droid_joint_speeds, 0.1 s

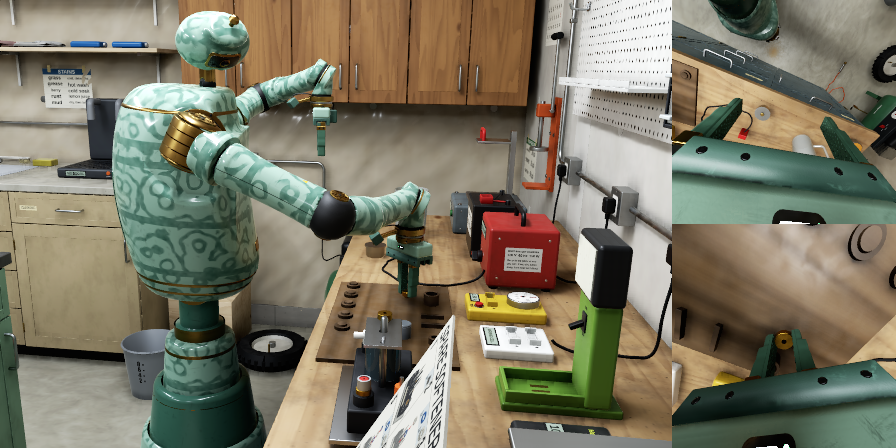R joints 68 22 -77 80 100 -107 58, 505 -115 41, 0 -1 -100, -52 85 -1, 23. L joints 135 79 -107 130 157 -129 98, 309 341 310, 0 0 -100, 0 100 0, 110. Torso joints 414. Base. Camera 276 -1489 542, 4 97 -24, 100 -4 1

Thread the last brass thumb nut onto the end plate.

[0.14, 0.17, 0.05, 0.28, 0.26, -0.23, -0.40, 0.88, 0.00, 0.00, 0.00, 0.01, 0.00, 0.00, 0.01, 0.00, 0.000, 0.000, 0.000, 0.00]
